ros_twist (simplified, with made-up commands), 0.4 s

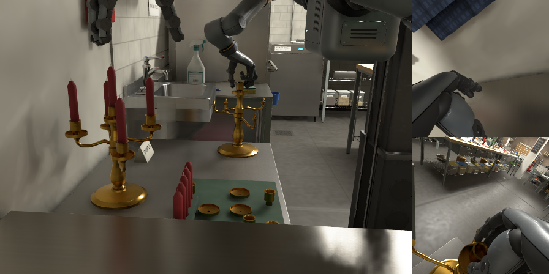R 311 -331 1062, 7 -19 -98, -94 -34 0, 34, tips 16 22 123, 26 72 125, 6 73 125, -13 40 67. L 461 489 1262, 0 0 -100, -82 -58 0, 96, tips 17 13 122, 29 -106 123, 6 -107 125, -18 -107 121. Base. Camera 321 1035 1280, 8 -95 -30, -100 -8 1

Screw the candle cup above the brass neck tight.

right_twist: {linear: {x: -0.001, y: 0.001, z: 0.000}, angular: {x: 0.00, y: 0.00, z: 0.00}}
right_gripper: {position: 0.021}
right_thumb: {thumb_x: 0.001, thumb_y: 0.019, thumb_z: 0.000}
right_index: {index_x: -0.001, index_y: -0.018, index_z: 0.000}
right_middle: {middle_x: 0.000, middle_y: -0.018, middle_z: -0.002}
right_ring: {ring_x: 0.000, ring_y: 0.000, ring_z: 0.000}
left_twist: {linear: {x: 0.000, y: 0.000, z: 0.000}, angular: {x: 0.00, y: 0.00, z: 0.00}}
left_gripper: {position: 0.096}
left_thumb: {thumb_x: 0.000, thumb_y: 0.000, thumb_z: 0.000}
left_index: {index_x: 0.000, index_y: 0.000, index_z: 0.000}
left_middle: {middle_x: 0.000, middle_y: 0.000, middle_z: 0.000}
left_ring: {ring_x: 0.000, ring_y: 0.000, ring_z: 0.000}
cmd_vel: {linear: {x: 0.000, y: 0.000}, angular: {z: 0.000}}
